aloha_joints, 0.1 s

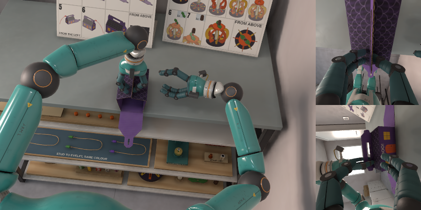R joints 67 57 -11 86 -57 62 -56, 618 -147 123, 24 95 -18, -5 -17 -98, 58, tips 0 -38 146, 12 37 147, -12 37 147. L joints 147 23 -109 51 -52 89 -38, 589 -32 98, 0 9 -100, 2 -100 -9, 9, tips 0 14 145, 12 -13 146, -12 -13 146. Torso joints 349. Base. Camera -140 -169 970, 61 3 -79, 11 -99 5
[2.558, 0.410, -1.907, 0.887, -0.912, 1.545, -0.671, 0.07, 0.000, 0.014, 0.145, 0.012, -0.013, 0.146, -0.012, -0.013, 0.146, 1.175, 0.992, -0.190, 1.507, -1.000, 1.090, -0.971, 0.46, 0.000, -0.038, 0.146, 0.012, 0.037, 0.147, -0.012, 0.037, 0.147, 0.349, 0.000, 0.000, 0.000]

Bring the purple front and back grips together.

[2.546, 0.408, -1.909, 0.900, -0.916, 1.527, -0.664, 0.00, 0.000, 0.008, 0.143, 0.012, -0.010, 0.145, -0.012, -0.010, 0.146, 1.176, 0.991, -0.190, 1.505, -1.000, 1.091, -0.971, 0.46, 0.000, -0.038, 0.146, 0.012, 0.037, 0.147, -0.012, 0.037, 0.147, 0.349, 0.000, 0.000, 0.000]
